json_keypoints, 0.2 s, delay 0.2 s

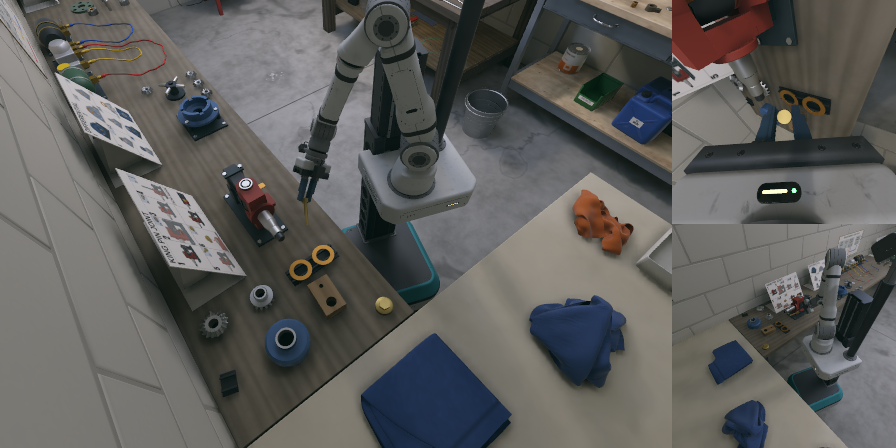R 55 -375 159, 53 -47 -70, -12 78 -61, 21. Base. Camera 749 -461 1059, -53 14 -84, 29 96 -2
{"arm": {"points": [-8.2, -318.2, 243.4, 57.9, -391.0, 171.5, 53.1, -359.1, 146.5]}, "base": [0.0, 0.0, 0.000]}

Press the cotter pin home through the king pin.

{"arm": {"points": [-72.9, -310.2, 216.6, -21.6, -391.3, 143.0, -8.1, -367.5, 132.1]}, "base": [0.0, 0.0, 0.001]}
